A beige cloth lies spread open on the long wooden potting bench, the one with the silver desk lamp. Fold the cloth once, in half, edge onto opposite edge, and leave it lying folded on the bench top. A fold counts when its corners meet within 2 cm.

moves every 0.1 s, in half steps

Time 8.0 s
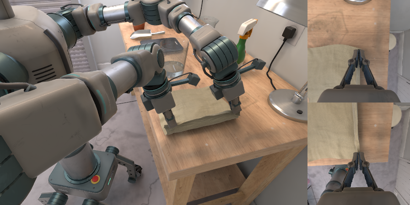C542 R509599340531595504524496403003e457530269 L562599357546588509524498403002e498542421

R494488512 L496486515
hold
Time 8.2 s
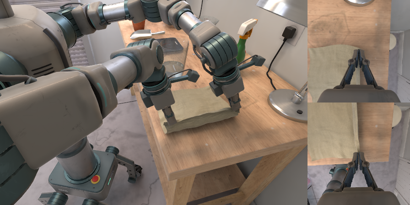C542 R508598341531595504524496403003e458529270 L561597357546588509524498403002e498540422

hold
R498498501
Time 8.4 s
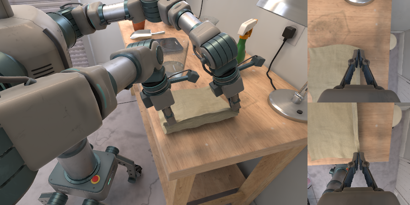C542 R508598341531595504524496403003e458529270 L561598357546589510524498403002e498540422

L498498501499500498500
hold
